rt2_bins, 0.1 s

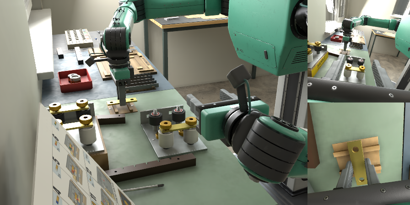R 607 -63 29, 0 0 -100, -10 -100 0, 25. L 569 437 230, -10 -99 -5, -100 10 1, 58. Base. Camera 879 964 504, -32 -85 -42, -93 37 -3

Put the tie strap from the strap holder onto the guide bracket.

0 127 130 139 128 128 128 216 128 128 128 128 128 128 120 128 128 128
